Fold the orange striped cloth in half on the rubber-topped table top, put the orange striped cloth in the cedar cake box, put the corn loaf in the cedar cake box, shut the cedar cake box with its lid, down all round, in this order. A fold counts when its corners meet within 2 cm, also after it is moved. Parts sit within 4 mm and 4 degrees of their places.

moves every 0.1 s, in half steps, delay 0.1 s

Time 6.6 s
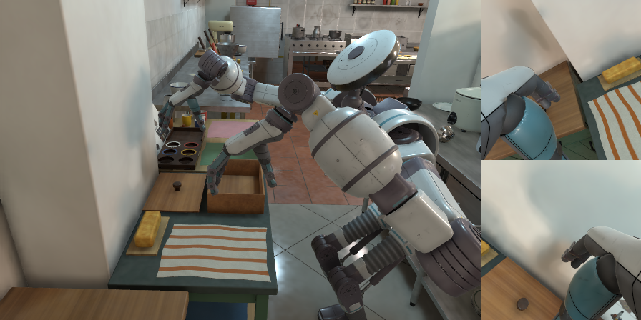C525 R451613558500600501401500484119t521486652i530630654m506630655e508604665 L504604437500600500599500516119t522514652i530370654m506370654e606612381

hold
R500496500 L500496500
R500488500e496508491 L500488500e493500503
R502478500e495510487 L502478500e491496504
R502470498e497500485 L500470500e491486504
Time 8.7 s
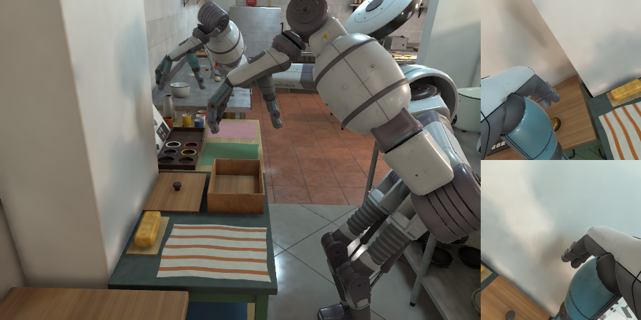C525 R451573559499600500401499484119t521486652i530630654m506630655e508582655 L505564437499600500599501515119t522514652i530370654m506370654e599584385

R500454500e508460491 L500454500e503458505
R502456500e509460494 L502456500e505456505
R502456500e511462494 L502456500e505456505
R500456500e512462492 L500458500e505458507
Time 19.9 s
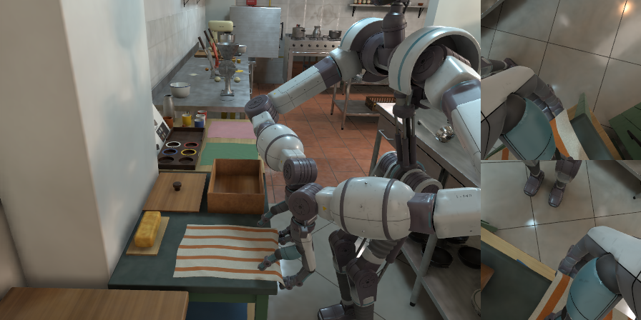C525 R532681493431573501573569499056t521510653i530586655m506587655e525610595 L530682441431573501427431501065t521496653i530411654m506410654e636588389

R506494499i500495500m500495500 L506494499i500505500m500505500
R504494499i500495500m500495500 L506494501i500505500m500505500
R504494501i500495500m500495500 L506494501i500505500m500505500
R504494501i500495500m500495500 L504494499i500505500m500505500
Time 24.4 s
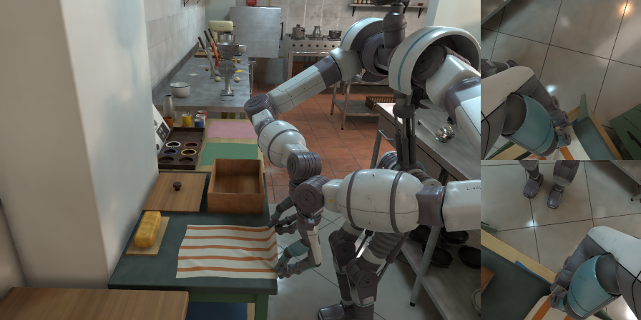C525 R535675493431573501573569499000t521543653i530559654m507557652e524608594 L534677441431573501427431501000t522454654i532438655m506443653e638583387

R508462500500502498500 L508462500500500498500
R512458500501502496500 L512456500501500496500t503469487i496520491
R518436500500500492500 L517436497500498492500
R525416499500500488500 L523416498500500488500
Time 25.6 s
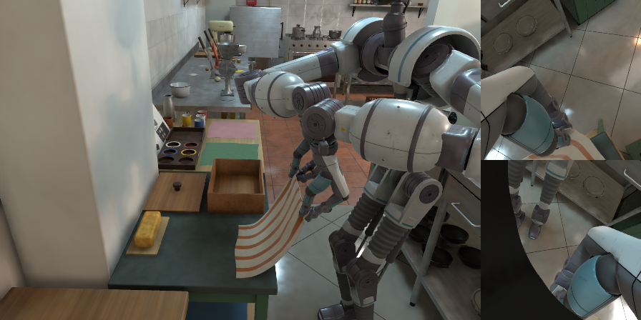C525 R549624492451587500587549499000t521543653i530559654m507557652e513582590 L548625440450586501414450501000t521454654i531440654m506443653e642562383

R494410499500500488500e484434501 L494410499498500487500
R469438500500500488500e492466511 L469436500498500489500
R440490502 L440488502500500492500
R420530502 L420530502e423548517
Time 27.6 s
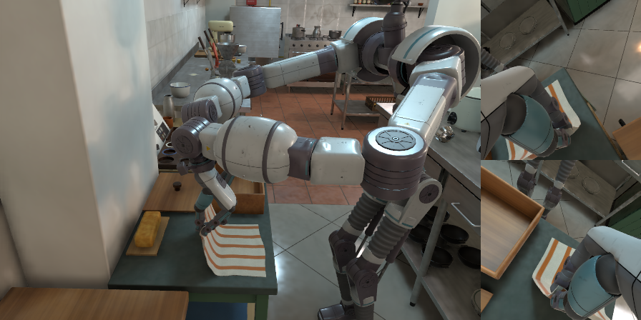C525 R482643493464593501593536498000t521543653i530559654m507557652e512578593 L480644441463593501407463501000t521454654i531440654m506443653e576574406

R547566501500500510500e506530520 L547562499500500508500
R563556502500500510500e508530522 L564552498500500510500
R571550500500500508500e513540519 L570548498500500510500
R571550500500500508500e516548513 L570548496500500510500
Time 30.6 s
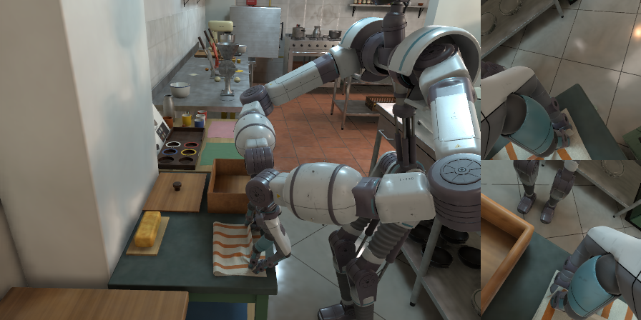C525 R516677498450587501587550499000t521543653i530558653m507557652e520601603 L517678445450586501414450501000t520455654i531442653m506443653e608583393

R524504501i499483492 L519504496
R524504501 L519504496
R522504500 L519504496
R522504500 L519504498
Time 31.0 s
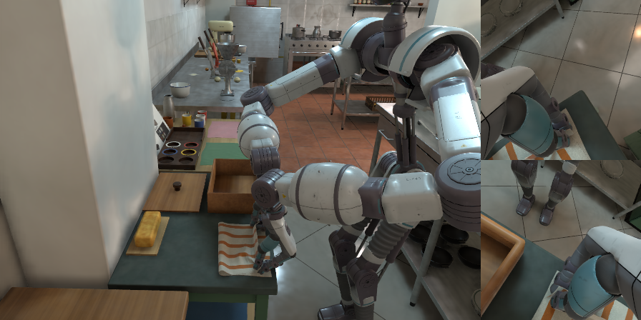C525 R521677498450587501587550499000t521543653i529558653m507557652e520602603 L520678445450586501414450501000t520455654i531442653m506443653e611582392

R522504500 L521504498
R522504500 L521506496
R522504500 L519506496
R522504500 L519504498
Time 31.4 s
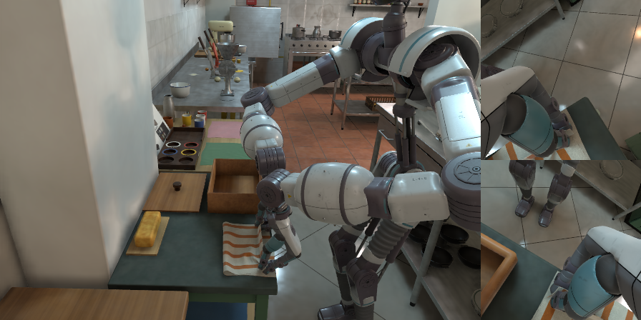C525 R525677498450587501587550499000t521543653i529558653m507557652e521603603 L524678445450586501414450501000t520455654i531442653m506443653e613581391

R524504501 L521504498
R524504501 L521506496
R522504500 L519506496
R514504501 L515506497
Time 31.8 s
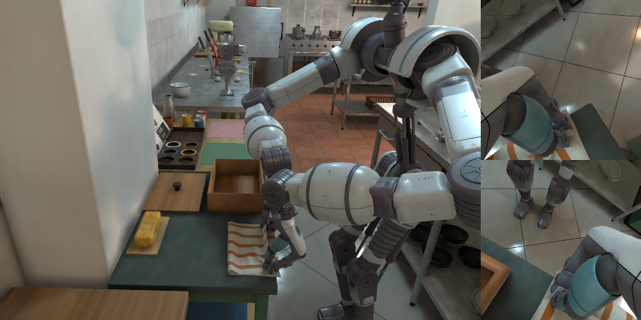C525 R529677498450587501587550499000t521543653i529558653m507557652e521604602 L527678445450586501414450501000t519455654i531442653m506443653e616580390

hold
hold
hold
R508498502500500512500 L509498496500498510500
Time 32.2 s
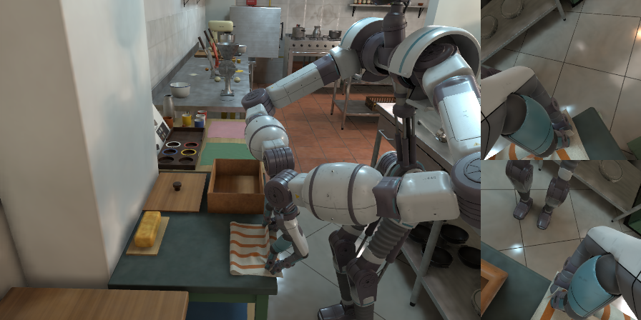C525 R531677498450587501587550499000t521543653i529558653m507557652e522605602 L528678445450586501414450501000t519456654i531443653m506443653e617580389

R512492500501500525500 L511494494501498525500
R514494501502500533500 L511494494502500533500
R510498502502500533500t504530488i499484492m500495497 L509496496502500531500i498516492m500506496
R502490502500500520500t503517494i500497498m499506501 L502488498502500521500t504481493i499500500m500494500
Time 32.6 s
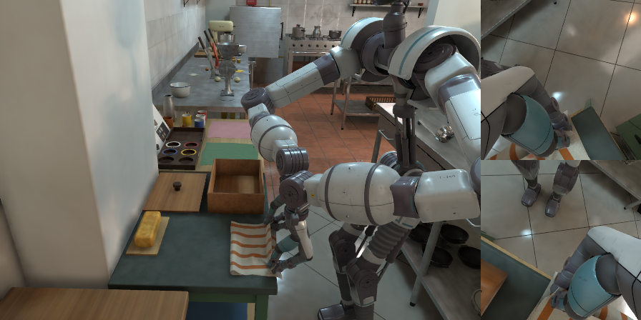C525 R532676498436576501576564499000t521543653i529558653m507557652e521604600 L530677445436576501424436501000t519455654i531442653m506443653e624577387

R491478502t501491500i500523503m498529504 L490474498t503508499i500476504m499471504
R489476502t500474500i500535502m499541502 L490474500t503528500i500464503m500460502
R498484502t501468501i500537501m500535501 L498482502t503534501i500462499m500466501
R502486500t500477500i500520499m500518499 L502486500t500525500i500476498m501483498
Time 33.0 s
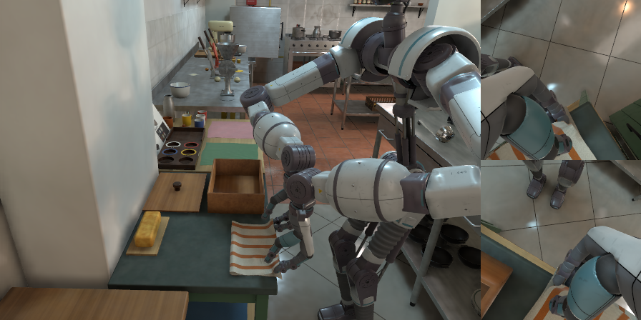C525 R531672498431573501573569499036t521530653i530583656m506589655e520601600 L528672445431572501428431501035t521469654i530416657m505411656e628574386

R504486499t500491500i500512499m500507500 L504486499t500509499i500489498m500493499
R502488498m500502500 L502488500
R504490499 L504490501
R512496500t500501500i500501500 L514496501
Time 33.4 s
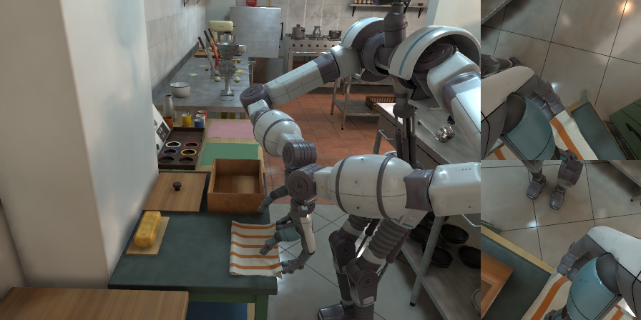C525 R532669498431573501573569499066t521514653i530600655m506600655e519600600 L529669444431572501428431501065t522485653i530399654m505399655e629573385

R525502499 L529502500
R531510498 L537510499
R531518498 L537518499
R520532500 L524532501
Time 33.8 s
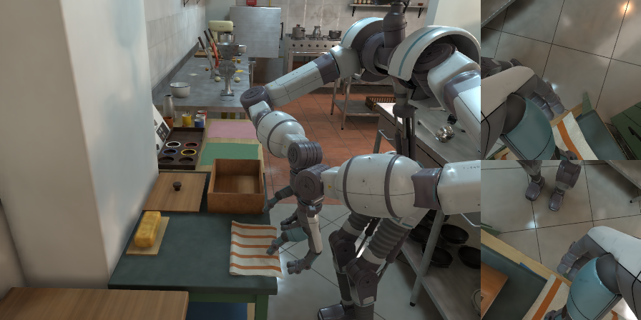C525 R536670498431573501573569499065t521515653i530601655m506600655e520601598 L535670444431572501428431501065t522485653i530399654m505399655e632571385

R510544502 L511544498
R502546500 L502546498
R500540500 L502540500
R502522500 L502522500
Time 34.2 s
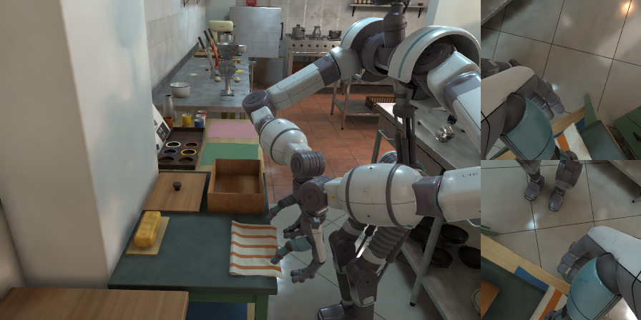C525 R538678498431572501572569499065t521515653i530601655m506600655e522606598 L537679444431572501428431501065t522485653i530399654m505399655e633573385

R504508501500500500500
hold
hold
R485510501t500502500i500498500m500498500 L487510502t500497500i500502500m500502500
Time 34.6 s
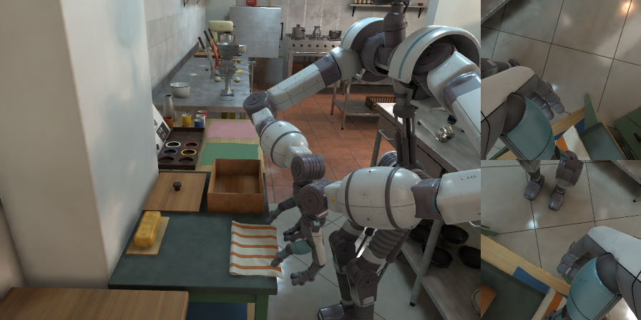C525 R539680498431572501572569499065t521515653i530601655m506600655e523607598 L538681444431572501428431501065t522485653i530399654m505399655e633574385

R473516501t500505500i500495500m500494500 L471516500t500494500i500505500m500505500
R463514501 L463512501
R465504501t500505500i500495500m500494500 L465504501t500495500i500505500m500505500
R479496502t500504500i500495500m500494500 L480498500t500497500i500505500m500505500
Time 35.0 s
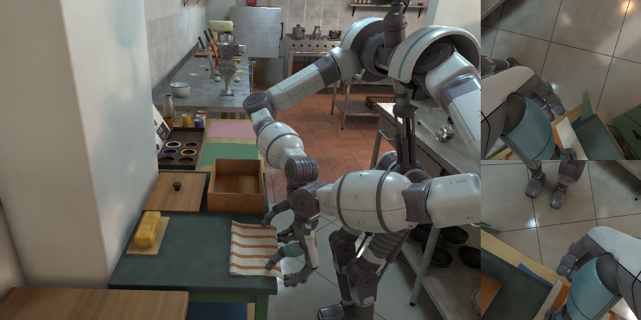C525 R533682498431572501572569499056t521519653i530596655m506595655e523607599 L532683444431572501428431501056t522480653i530404654m505404655e629577386

R498494502t500504500i500494500m500494500 L498494502t500497500i500505500m500505500
R506492499t500504500i500494500m500494500 L506492501t500497500i500505500m500505500
R506492499t500504500i500494500m500494500 L506492499t500497500i500505500m500505500
R506494499t500504500i500494500m500494500 L504492499t500497500i500504500m500505500
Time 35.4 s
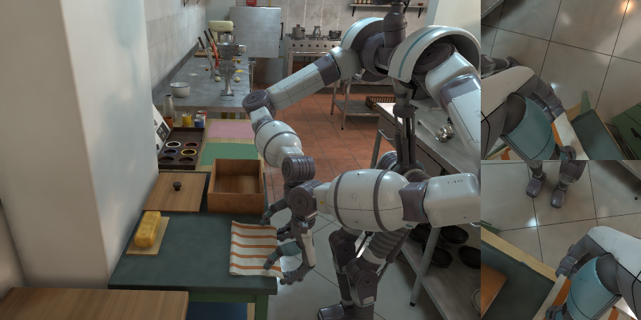C525 R532681498431573501573569499045t522524653i530590655m506588655e522606599 L531682445431572501428431501046t522476653i530410654m505410654e628578387

R504494499t500505500i500494500m500494500 L504492499t500497500i500505500m500505500
R504494499t500505500i500494500m500494500 L504494499t500496500i500505500m500505500
R504492499t500505500i500494500m500494500 L506494499m500505500
R506492499t500505500i500494500m500494500 L506494499t499496500i500505500m500505500
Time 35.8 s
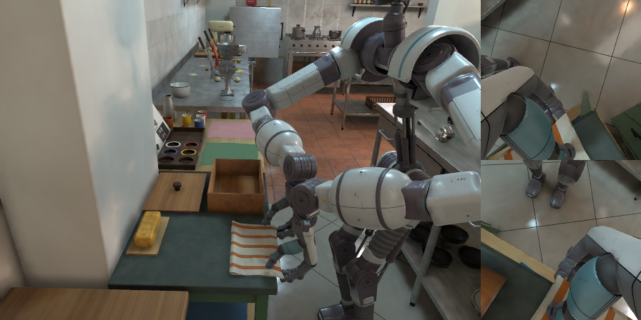C525 R533680498431573501572569499032t522529654i530582655m506580655e522605599 L532680444431572501428431501037t522473653i530416654m505416655e629577386

R506492499t500505500i500494500m500494500 L506492501t499496500i500505500m500505500
R504494501t500506500i500494500m500494500 L504492501t500496500m500505500
R504494501t499506500i500494500m500494500 L504492501t500496500i500505500m500505500
R504494501t499506500i500494500m500494500 L502494498t500496500i500505500m500505500
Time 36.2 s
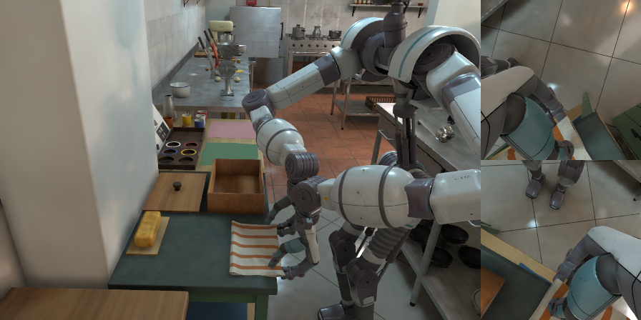C525 R534678498431572501572569499018t522535654i530575655m506573655e522605599 L533678444431572501428431501027t521468653i530421654m506422655e630576386

R502492500t500506500i500494500m500494500 L502494500t500496500i500505500m500505500
R500492500t500506499i500493499m500494499 L500494500t500496500i500505500m500505500
R500494500t500506499i500493499m500494499 L500494500t500495500i500505500m500505500
R500496500t500506500i500494500m500494500 L500494500t500495500i500505500m500505500
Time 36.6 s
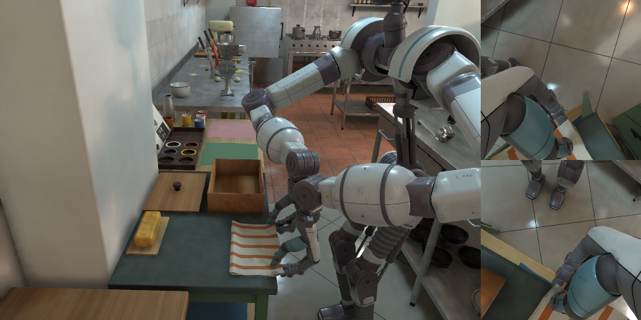C525 R535676498431572501572569499004t522543653i530567655m506566655e522604599 L533677444431572501428431501016t522464653i530427655m506428655e631575386

R500496500i500495500 Lt500495500i500505500m500506500
Rt500505500i500495499m500497500 Lt500495500i500505500m500506500
Rt500507499 Lt500495500i500506500m500506500
Rt501508498i499493498m500497498 L502502500t500495500i500506500m500506500
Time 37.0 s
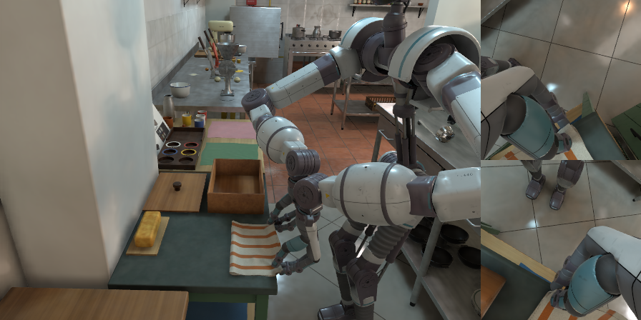C525 R535676498431572501572569499000t521545654i530564655m506562656e522604599 L533676444431572501428431501004t522458653i530433655m505435655e631574385

Rt502519494i499486495m501493496 Lt500495500i500506499
Rt503529488i498479491m501490494 Lt500495500
Rt504533486i498478490m501489494 Lt500494500
Lt500492498i500506498m501502499
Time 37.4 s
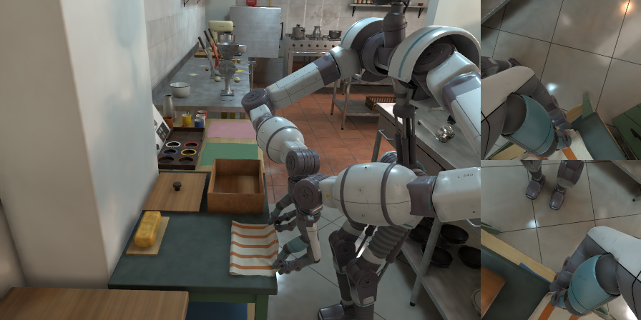C525 R535676498431572501572569499000t521546654i532560654m506561655e522604599 L534677444431572501428431501000t522455654i530436655m505439655e631574385

Lt502481493i499514494m501506496
Lt503471488i499522491m501509494
Lt503468487i498523490m501510494
Lt504469487
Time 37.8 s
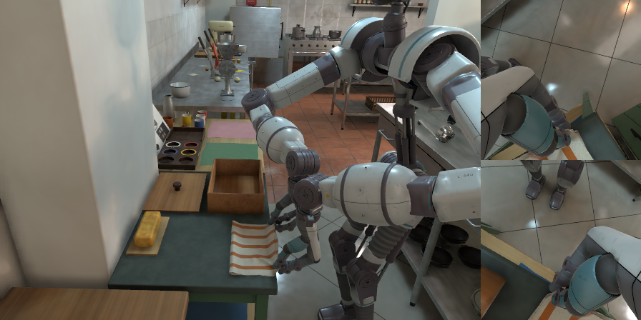C525 R535676498431572501572569499000t520547654i532561655m506561655e522604599 L534677444431572501428431501000t521454654i528437655m506441654e631574385

Li500522490
hold
R500498500 L500498500
R502488498 L502488498
R506476499 L504476499
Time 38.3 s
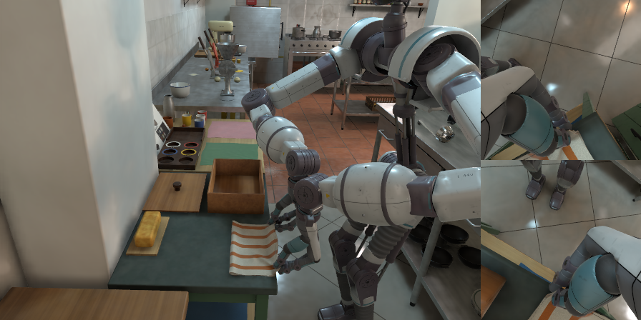C525 R535676498431572501572569499000t520547654i532561655m506561655e521604599 L534676445431572501428431501000t522454654i530437655m507441654e631574385

R508468500 L506468499498500498500
R508464500501500496500 L508464500499500496500
R508454500500500490500e489478502 L510452500500500490500
R512444500499502485500 L512442500500500488500
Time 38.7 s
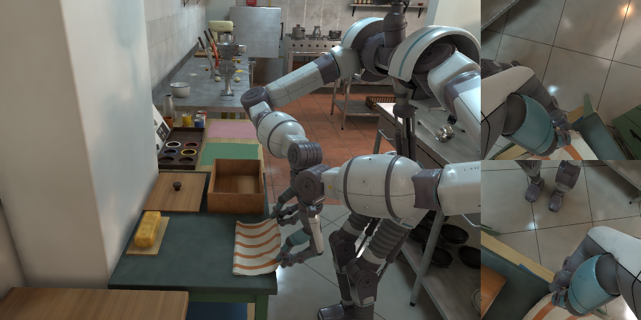C525 R536668498433574501574567499000t520547654i532561655m506561655e520602598 L535669444432574501426432501000t522454654i530437655m507441654e633572385

R510446500498502487500 L508446500500500488500
R508462500500500490500 L508462500500500490500
R504478499 L504480499499500494500
hold
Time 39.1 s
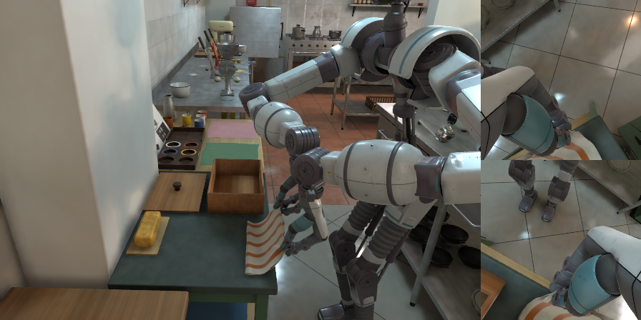C525 R539659498439579501579561499000t520547654i532561654m506561655e518598599 L538659445438579501421438501000t522454654i530437655m507441654e633568384

hold
hold
hold
hold
R506480499501500496500 L506480499501500496500
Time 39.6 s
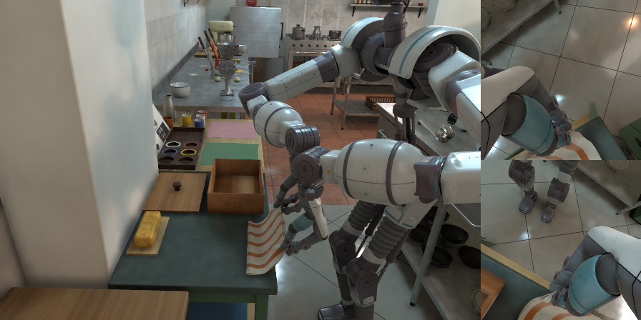C525 R539658498439579501579561499000t520547654i532561654m506561655e518598599 L538659444439579501421439501000t522454654i530437655m507441654e633568384

R512458500500500492500 L513458498500500492500e501478496
R518432500498500487500 L518432500498500487500
R523420507499500484500 L523420509499500484500
R520420533501500484500 L520422533499500484500
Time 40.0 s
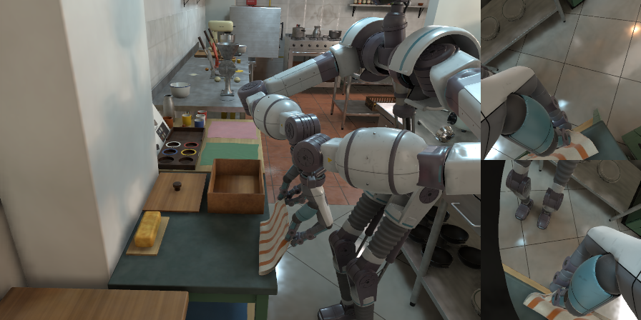C525 R542648498445583500583555499000t520546654i532561654m506561655e517595599 L541649444444583501417444501000t522454654i530437655m507441654e633564383

R514438564501502486500 L514436562499500485500
R504468593500502490500 L504464593500498490500
R494490613 L494488613499498494500
R490502620501500496500 L492502621499500494500e391554533
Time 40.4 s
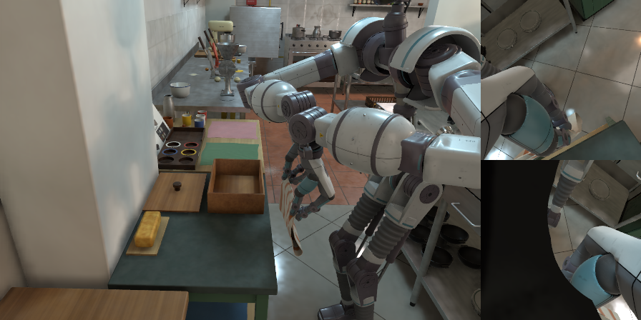C525 R545637512452588500588548498000t520546654i532561654m506561655e516592610 L544638459451587500413451501000t522454654i530437655m507441654e625566385

R490502620501500496500 L492502619
R492502619 L493500617501500496500
R495502617503500496500 L495502617501500496500
R495500617501500494500 L493502617501500496500
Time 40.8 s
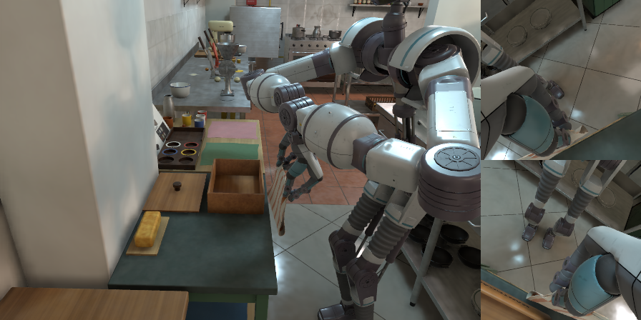C525 R543638538453589500589546499000t520546654i532561654m506561655e519591638 L542638485454589500411454501000t521454654i530437655m507441654e601578393

R493502617 L493502617501500496500e395542575
R490502618501502496500 L493502617501500496500e398538581
R491502616 L493502615501500496500e403538587
R490508612503500496500 L490508610501500496500e405520585
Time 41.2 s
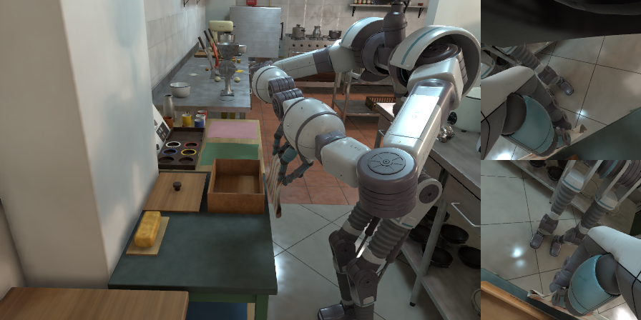C525 R541638563456590500590544498000t520546654i532561654m506561655e530586665 L540638510456590500410456501000t521454654i530437655m507441654e578587409

R484512601503500496500 L484512601501500496500e413498578
R469528573501502494500 L469528571501500494500e441500562
R457546542502502492500 L455546540502500492500
R444552515502500490500 L444554513502500490500
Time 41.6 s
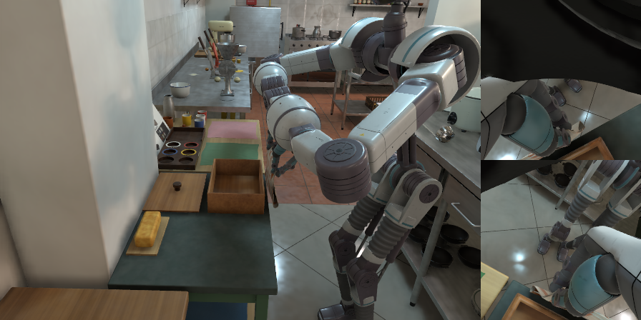C525 R536643582460592500592540498000t520546654i532561654m506561655e544580686 L535643529460592499408460501000t521454654i530437655m507441654e560590426

R434546503500500488500 L433548499502500490500
R424534501500500488500 L424536495502500488500
R422526503501500486500e478500477 L422526501501500486500
R426528503500500488500 L424528501500500488500
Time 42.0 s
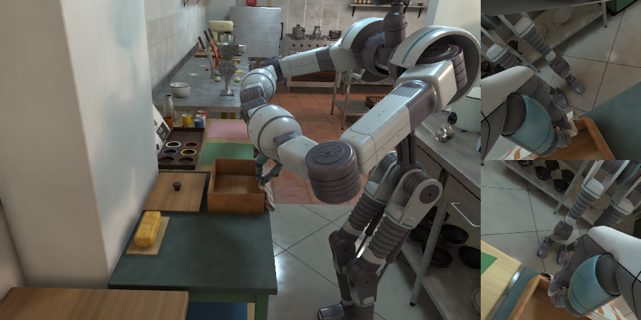C525 R522652583469595501595531499000t520546654i532561654m506561655e544583685 L521652529469595500405469501000t521454654i530437655m507441654e557593433

R432536503500500490500 L431536500500500490500
R447550502 L445550497
R457554502 L456556497
R463554501 L462556498
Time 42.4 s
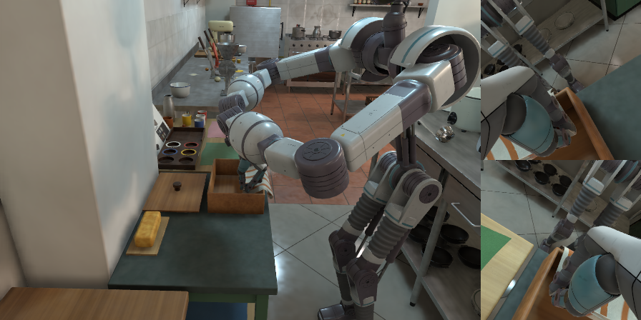C525 R509661583476597501597524499000t520546654i532561654m506561655e539585679 L508661530475597500403475501000t521454654i530437655m507441654e552595440

R465548503499500506500 L464548499499500504500
R465538503500500512500 L465538499500500510500
R467528502501500516500 L465528499501500516500
R467520502501500516500 L468522498501500516500
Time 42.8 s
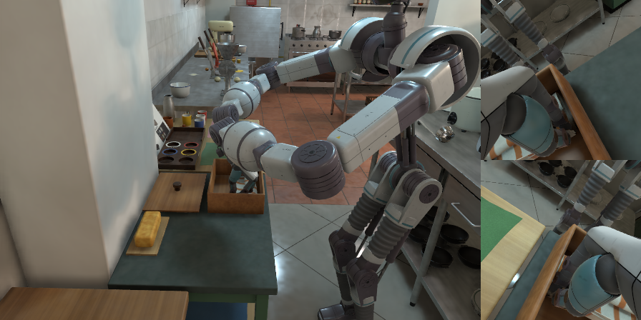C525 R501670583471596501596529499000t520546654i532561654m506561655e539589676 L500670530471596500404471501000t521454654i530437655m507441654e551598445

R473516501501500515500 L472518496499500514500e498496498
R484510501 L482510496500500510500
L493502496
R500498500500500502500
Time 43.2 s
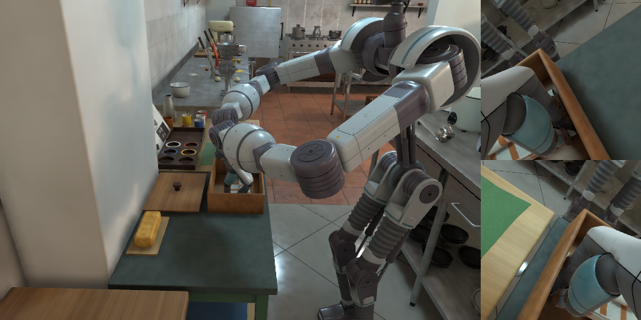C525 R496673583464593501593536499000t520546654i532561654m506561655e538590675 L495673530464593501407464501000t521454654i530437655m507441654e551598445

Re499492504
hold
hold
hold
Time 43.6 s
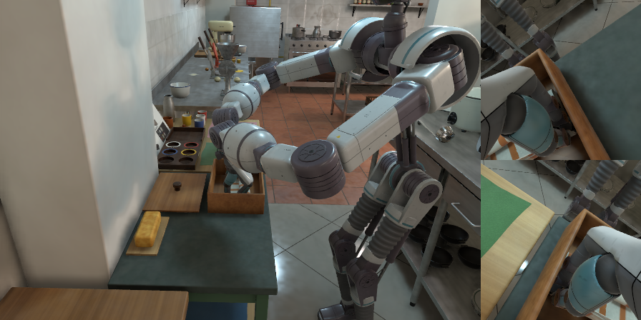C525 R496673583463593501593537499000t520546654i532561654m506561655e538589675 L495673530463593501407463501000t521454654i530437655m507441654e551598445

Rt505531487i497481491 Lm500508495
Rt504522491i497489494m501496496 Lt502478491i499514494m500502497
Rt502506497i499504500m500507499 Lt501494497i499496500m500491500
Rt502494500i500513501m500513500 Lt500505499i499495498m500487500
Rt503491501i501513500m500513500 Lt500508500i498489499m500485501
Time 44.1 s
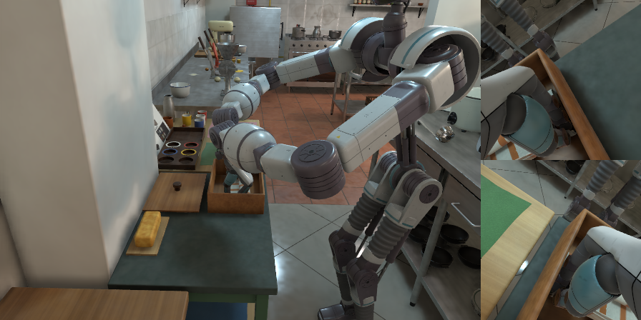C525 R496673583463593501593537499000t519548653i529563655m506564654e538589675 L495673530463593501407463501000t522453653i531436655m506438653e551598445

Rt503490501i500513499m500510500 Lt500510501i499486499m500488501
Rt500495500i500506499m500504500 Lt500505501i500490501m500494501
Rt500499500i500501500 Li500497501m500499501
R498500500 L498500500t500499500m500501500
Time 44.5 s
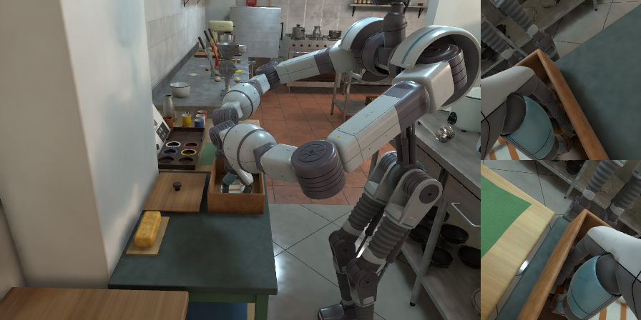C525 R496673583463593501593537499018t522539653i530578654m506577654e538589675 L495673530463593501407463501018t521461653i529422654m506423654e551598444

R486500499500500502500t500504499i500501500 L487500502500500502500
R473500501499500504500t500509498i500498499m500498499 L475500501499500504500
R467500502499500504500t500511498i500497499m500497499 L467500500501500504500
R469496502499500504500t501509498i500496499 L467496500501500504500
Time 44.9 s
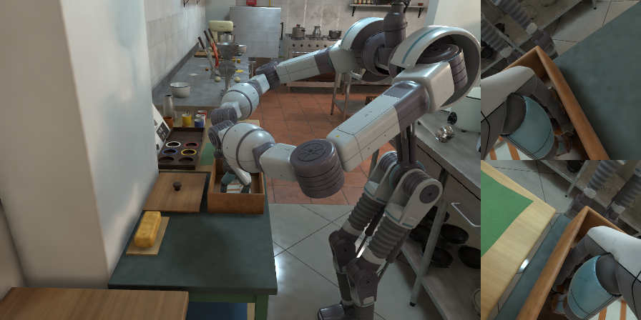C525 R493673583462593501593538499014t522542652i530577654m506577654e538589675 L492673530462592500408462501017t521460653i529423655m506424654e550598446

R480480500499500504500 L477480502
R490462500t500501500 L489460502500500502500
R498448500500500500500t500497501i500501500 L500448500
R502442498500500498500t499489502i500503501m500502501 L504444499500500498500
